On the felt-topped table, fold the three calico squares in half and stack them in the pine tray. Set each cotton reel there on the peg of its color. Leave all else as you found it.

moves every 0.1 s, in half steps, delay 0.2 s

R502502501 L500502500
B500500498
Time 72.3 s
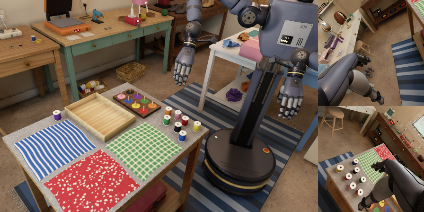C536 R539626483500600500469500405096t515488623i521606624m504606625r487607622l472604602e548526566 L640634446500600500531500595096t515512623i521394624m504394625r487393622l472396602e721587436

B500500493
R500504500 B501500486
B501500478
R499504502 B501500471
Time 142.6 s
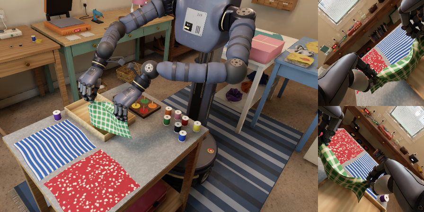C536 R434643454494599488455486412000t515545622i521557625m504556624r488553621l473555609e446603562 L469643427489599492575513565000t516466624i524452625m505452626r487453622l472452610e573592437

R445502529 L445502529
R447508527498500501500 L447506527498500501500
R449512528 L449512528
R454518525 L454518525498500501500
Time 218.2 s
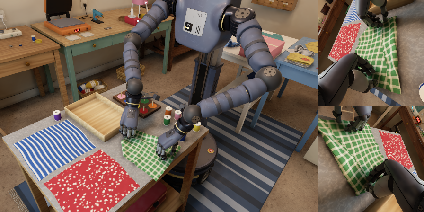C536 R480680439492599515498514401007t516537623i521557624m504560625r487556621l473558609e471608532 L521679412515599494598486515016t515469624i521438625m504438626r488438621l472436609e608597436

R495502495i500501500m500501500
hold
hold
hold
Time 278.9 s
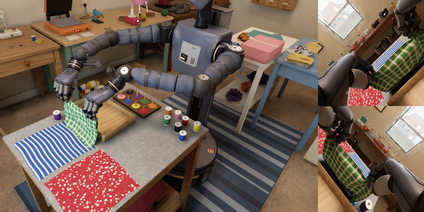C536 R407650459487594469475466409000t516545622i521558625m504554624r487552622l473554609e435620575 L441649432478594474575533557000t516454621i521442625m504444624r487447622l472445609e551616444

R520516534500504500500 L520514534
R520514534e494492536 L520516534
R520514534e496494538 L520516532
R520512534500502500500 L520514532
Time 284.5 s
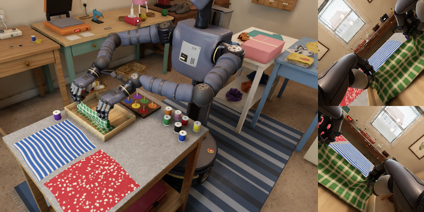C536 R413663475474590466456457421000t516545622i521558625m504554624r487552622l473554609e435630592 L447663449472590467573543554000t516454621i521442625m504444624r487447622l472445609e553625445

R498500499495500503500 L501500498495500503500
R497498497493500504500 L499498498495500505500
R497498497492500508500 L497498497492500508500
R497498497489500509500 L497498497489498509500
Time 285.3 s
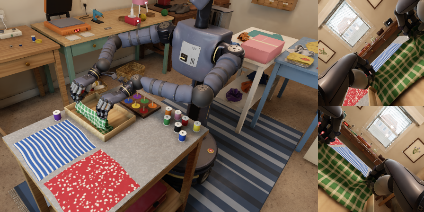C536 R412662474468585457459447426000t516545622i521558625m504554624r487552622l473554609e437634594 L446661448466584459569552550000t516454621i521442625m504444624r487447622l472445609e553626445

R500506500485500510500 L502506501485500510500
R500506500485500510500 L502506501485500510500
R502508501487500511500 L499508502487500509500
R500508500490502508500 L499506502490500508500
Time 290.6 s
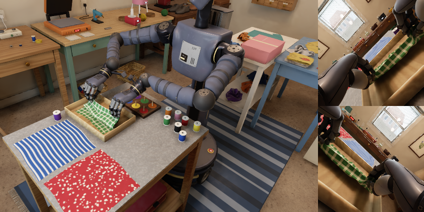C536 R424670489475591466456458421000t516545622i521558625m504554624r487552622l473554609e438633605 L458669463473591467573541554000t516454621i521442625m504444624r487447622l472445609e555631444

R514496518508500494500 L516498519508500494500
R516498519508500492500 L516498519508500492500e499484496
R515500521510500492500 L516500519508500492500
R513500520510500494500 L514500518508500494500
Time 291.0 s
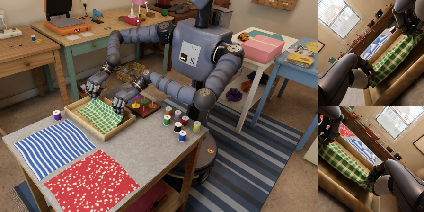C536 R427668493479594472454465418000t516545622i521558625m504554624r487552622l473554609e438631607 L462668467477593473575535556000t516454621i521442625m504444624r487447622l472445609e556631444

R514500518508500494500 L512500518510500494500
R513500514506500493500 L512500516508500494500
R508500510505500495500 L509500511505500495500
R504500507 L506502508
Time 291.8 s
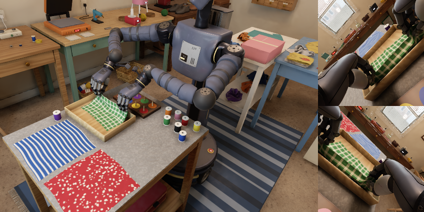C536 R432668500486597481452476416000t516545622i521558625m504554624r487552622l473554609e437628610 L466668473484597482577524559000t516454621i521442625m504444624r487447622l472445609e555630444

R499504498 L499504498
R497506495 L499506496500498500500
R496510493502498501500 L497510495
R494510490502498499500 L496510493502498499500
R491510487502498499500 L494510490503496497500
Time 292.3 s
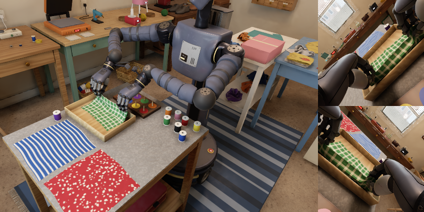C536 R432668499486597481452477416000t516545622i521558625m504554624r487552622l473554609e437628609 L466668473484597482577523559000t516454621i521442625m504444624r487447622l472445609e555630444

R490510485505496497500 L492510490505496497500
R488510484505496497500 L491510489505496497500
R488506482505496497500 L489506487505496497500
R487504480505496497500 L490504485505496497500
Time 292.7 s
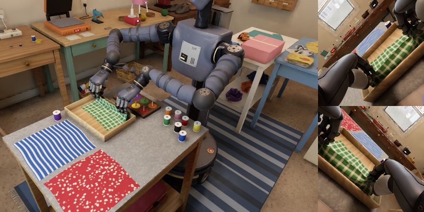C536 R430670496489598484454480414000t516545622i521558625m504554624r487552622l473554609e437629606 L465670471487598484576520562000t516454621i521442625m504444624r487447622l472445609e555631445

R486504482505496497500 L490504485505496497500
R486506482505496495500 L490504485505496495500
R484504481507496496500 L489502487507496496500
R485502479507496496500e494486469 L488502484507496496500
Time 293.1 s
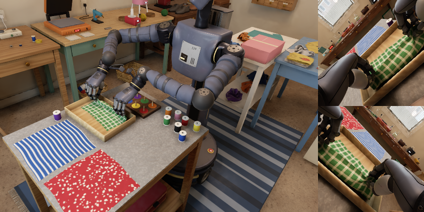C536 R427671493491599487456485412000t516545622i521558625m504554624r487552622l473554609e436628601 L462671468490599487574516565000t516454621i521442625m504444624r487447622l472445609e554631445

R487504480505498495500 L488504484505498497500e494486500
R484502481505500497500 L488504484505500497500
R484504483505500497500 L488504484505500497500
R486504482505500497500 L486504482505500497500
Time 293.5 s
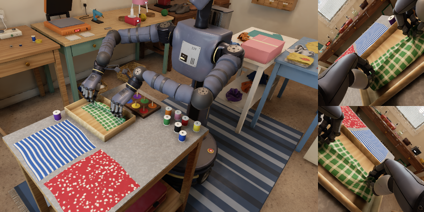C536 R424671489495599491457490410000t516545622i521558625m504554624r487552622l473554609e435627596 L460671465493599492573511567000t516454621i521442625m504444624r487447622l472445609e553630446

R488504482505500497500 L486504482505500497500
R490504485505500497500 L488502484505500497500
R491502489 L491502487505500497500
R492502492502500499500 L494502490
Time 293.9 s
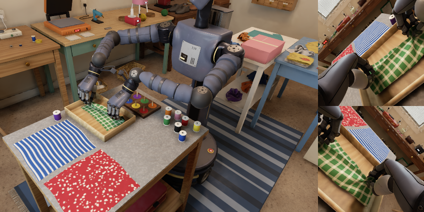C536 R421672485497600495457494410000t516545622i521558625m504554624r487552622l473554609e435627590 L457672462495600495574507567000t516454621i521442625m504444624r487447622l472445609e552629446

R493502494 L496504493
hold
hold
hold
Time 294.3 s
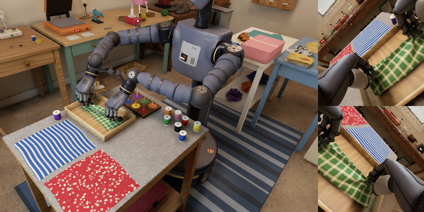C536 R420672483499600497457497410000t516545622i521558625m504554624r487552622l473554609e435627587 L456672459497600498574504568000t516453621i521442625m504444624r487447622l472445609e551629446

L500502500
hold
R500500500 L500500500
R500496500 L500494500
R500488500498502501500 L500488500498500501500
R500484500495502503500 L498484499495500503500
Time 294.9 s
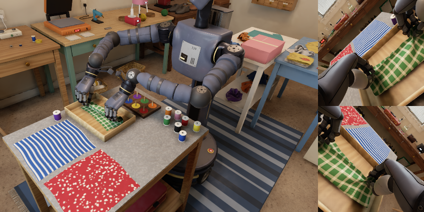C536 R420672483499600497457497410000t516545622i521558625m504554624r487552622l473554609e435627587 L455672459497600498574504568000t516453621i521442625m504444624r487447622l472445609e551629447

R498480499495502505500 L499480498495502503500
R499478498495502505500 L497476497495502503500
R499474498495502505500 L497472495495500505500
R497468495493502504500 L496468493493502504500
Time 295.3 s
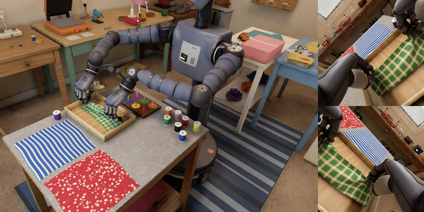C536 R419667483496600493456492411000t516545622i521558625m504554624r487552622l473554609e434626588 L455667459495600494574508567000t516453621i521442625m504444624r487447622l472445609e551627446

R497464495493502504500 L494464490493502504500e500468494
R496460493492502506500 L494460490493502504500e497466495
R494458492492502506500 L494458490492502506500
R494458490493500504500 L493458488492502506500
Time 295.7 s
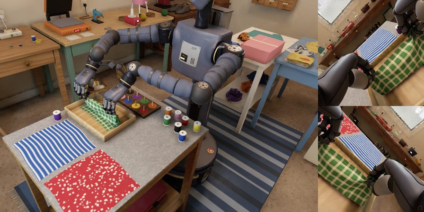C536 R418660482493599489455487412000t516545622i521558625m504554624r487552622l473554609e434624589 L454660457491599490574513566000t516454621i521442625m504444624r487447622l472445609e551624445

R495458488493500504500 L492456485493502504500
R493456486493500504500e497476495 L492456485493502504500
R493456486493498504500 L492456485495502505500
R494452484493498502500 L491452481495502505500
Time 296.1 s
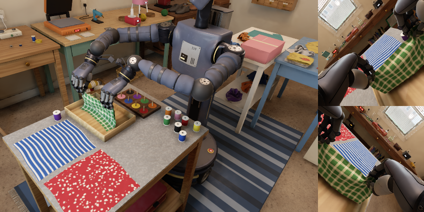C536 R417649479489598483455479413000t516545622i521558625m504554624r487552622l473554609e434621588 L452649454487598484575520563000t516454621i521442625m504444624r487447622l472445609e551618445

R493452481495496503500 L490450477495504503500
R491452481495496503500 L488450476495504503500
R489454478495496503500 L488456474495502503500
R490456477495494503500e502488486 L486458474497502503500e499468502
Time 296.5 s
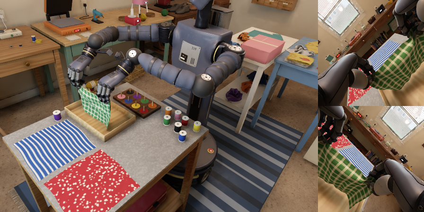C536 R415640475487597479458475413000t516545622i521558625m504554624r487552622l473554609e433618586 L450639450484597481576524561000t516454621i521442625m504444624r487447622l472445609e551614444

R488464474497494503500e502480478 L487464472497502503500
R487472472497494503500 L487472470495502503500
R487480470497494503500 L486482469495502503500
R486494469497492503500 L482492466497500503500
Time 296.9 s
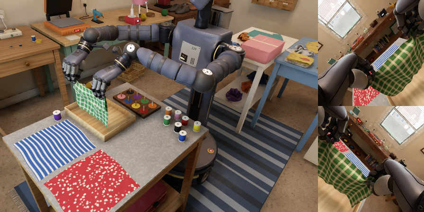C536 R412630469486596475462471412000t516545622i521558625m504554624r487552622l473554609e434614580 L446630443482596478576528559000t516454621i521442625m504444624r487447622l472445609e550608445

R478498465495490503500 L479498461497500503500
R476502458495488503500 L476504458497500503500
R473504455496488501500 L475506456497500503500
R473508453498488501500 L473506453497500503500
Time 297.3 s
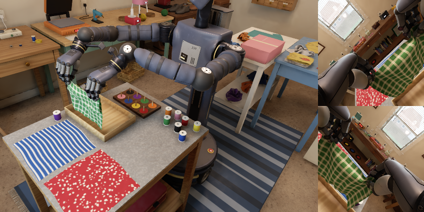C536 R408629463486595472468469410000t516545622i521558625m504554624r487552622l473554609e434614575 L442628436480595476576530558000t516454621i521442625m504444624r487447622l472445609e549607446

R474508458498492501500 L476508458
R478510467498494501500 L480510468
R483514477 L484514475
R488522482 L488522482
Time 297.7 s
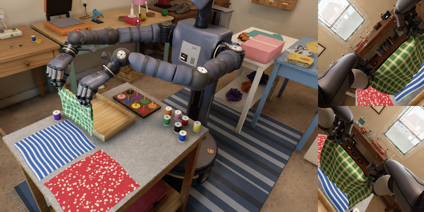C536 R402630452488594469476467409000t516545622i521558625m504554624r487552622l473554609e438614563 L436630426479594475575532557000t516454621i521442625m504444624r487447622l472445609e545608449

R492528485 L492530485
R493534488 L492534490
R494534492 L494534492
R495530495 L497532495
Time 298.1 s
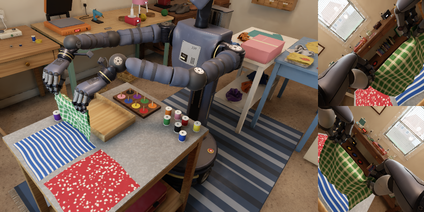C536 R400635449488594469476467409000t516545622i521558625m504554624r487552622l473554609e439616559 L434634423479594475575532557000t516454621i521442625m504444624r487447622l472445609e543610450

R499526498 L499526498
R501522498 L499520498
R500514500 L500514500
L500508500
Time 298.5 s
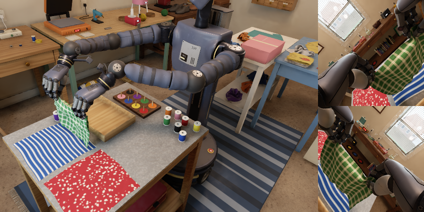C536 R399641448488594469476467409000t516545622i521558625m504554624r487552622l473554609e440619558 L433640422479594475575532557000t516454621i521442625m504444624r487447622l472445609e543614451

hold
R500502500
hold
hold
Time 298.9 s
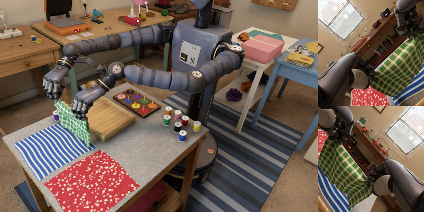C536 R399642448488594469476467409000t516545622i521558625m504554624r487552622l473554609e440620558 L433641422479594475575532557000t516454621i521442625m504444624r487447622l472445609e542614451

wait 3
R501506502 L503506503498500501500
R505510505498500501500 L507510506
R508516510e490502520 L508516508498500501500e511498491
R509518513498500501500e489500524 L509516513495500503500
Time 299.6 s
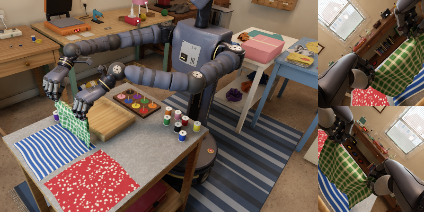C536 R400643449487594468476466409000t516545622i521558625m504554624r487552622l473554609e440620559 L434642422478594474575533557000t516454621i521442625m504444624r487447622l472445609e543615450

R512518516496500501500 L514518516495500503500
R518520519496500501500 L517520521497500503500
R520520526496504501500 L520520524497500503500
R523518531496506501500 L523518529
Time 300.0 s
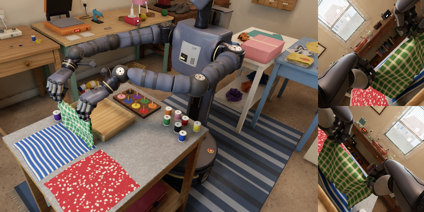C536 R402646451486593466477464410000t516545622i521558625m504554624r487552622l473554609e438622563 L436645425476593471574536556000t516454621i521442625m504444624r487447622l472445609e546616448

R524516533498506501500 L525516532498500501500
R524516533498506501500 L524516533498500501500
R523516531498506501500 L524518533498500501500
R521518530498504501500 L522518533498500501500
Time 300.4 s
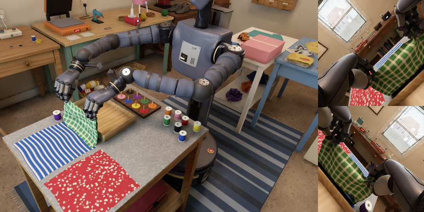C536 R406649458484592464474461412000t516545622i521558625m504554624r487552622l473554609e436625573 L441648431474592469574539555000t516454621i521442625m504444624r487447622l472445609e551620445

R518516532498502501500 L520516532498498501500
R518516532498502501500 L520516534498498501500e507502496
R518516532 L520516534498498501500e507500496
R518518532498504499500 L520516534e505502497
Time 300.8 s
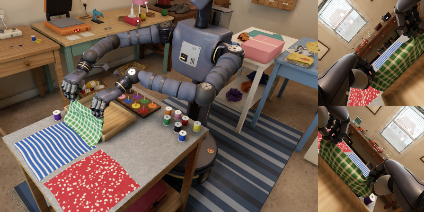C536 R411652464481591463472459414000t516545622i521558625m504554624r487552622l473554609e435628582 L445652438473591467573541555000t516454621i521442625m504444624r487447622l472445609e554623443

R516516531498504501500 L520516534499498502500
R516516531498504501500 L520514534498496501500
R516514531 L519514536
R516514531498504501500 L517514536498498501500
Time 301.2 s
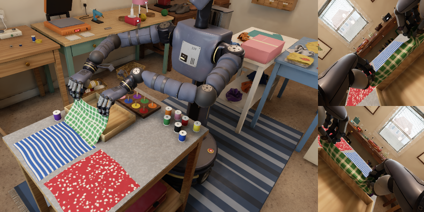C536 R415655471480590462470457415000t516545622i521558625m504554624r487552622l473554609e436631589 L450654445472590466571543556000t516454621i521442625m504444624r487447622l472445609e555625443

R514512531498504501500 L516512533498498501500
R514512526498504501500 L514512531498496499500
R510510523 L512510526e493498504
R509510519500502500500 L509508521499498502500e496492501
